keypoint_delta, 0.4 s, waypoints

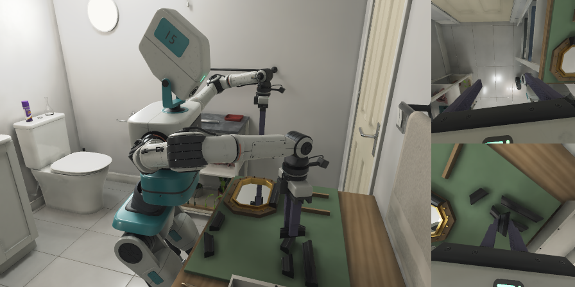R 212 541 719, 1 100 -1, 14 -1 -99, 29. L 225 460 1401, 0 100 0, -17 0 -98, 124. Base. Camera 642, 0 36 93, 100 1 0

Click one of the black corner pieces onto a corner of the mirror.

R421500616514500473483501533 L500500500501500500501500500 B500500500
